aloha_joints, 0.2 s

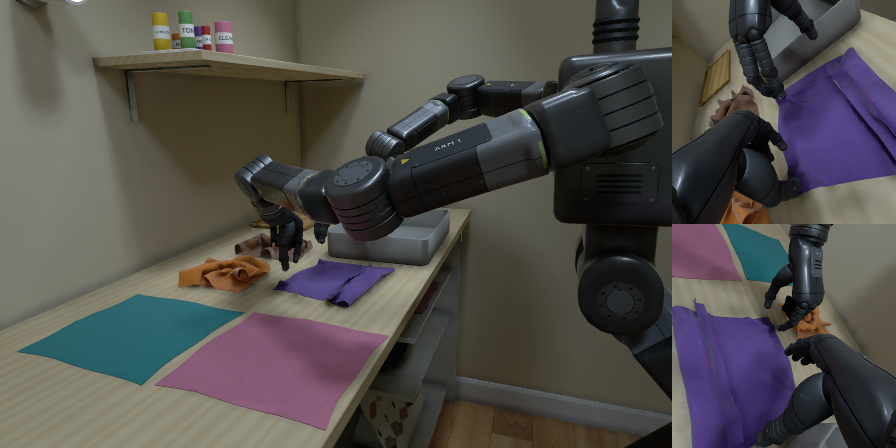R joints 100 35 -116 101 68 -36 41, 512 -77 892, -1 0 -100, 78 63 -1, 96, tips 15 -12 123, 21 106 124, 4 106 125, -12 107 122, -28 104 102. L joints 69 15 -62 52 90 -71 -58, 588 50 862, 0 2 -100, -10 99 2, 25, tips 15 -19 124, 15 -74 126, 7 -44 74, -10 -40 66, -21 -39 59. Torso joints 295. Base. Camera 77 939 1191, 40 -89 -24, -91 -41 -2
[1.212, 0.266, -1.087, 0.904, 1.565, -1.239, -1.014, 0.26, 0.015, -0.019, 0.124, 0.015, -0.074, 0.126, 0.007, -0.044, 0.074, -0.010, -0.040, 0.066, -0.021, -0.039, 0.059, 1.738, 0.614, -2.018, 1.757, 1.186, -0.635, 0.710, 1.00, 0.015, -0.012, 0.123, 0.021, 0.106, 0.124, 0.004, 0.106, 0.125, -0.012, 0.107, 0.122, -0.028, 0.104, 0.102, 0.295, 0.000, 0.000, 0.000]

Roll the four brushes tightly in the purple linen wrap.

[1.207, 0.290, -1.082, 0.927, 1.561, -1.239, -0.995, 0.26, 0.015, -0.019, 0.125, 0.014, -0.074, 0.126, 0.007, -0.044, 0.074, -0.010, -0.040, 0.066, -0.021, -0.040, 0.059, 1.743, 0.629, -2.031, 1.708, 1.321, -0.570, 0.488, 1.00, 0.015, -0.011, 0.123, 0.021, 0.106, 0.123, 0.004, 0.106, 0.125, -0.012, 0.107, 0.122, -0.028, 0.104, 0.102, 0.295, 0.000, 0.000, 0.000]
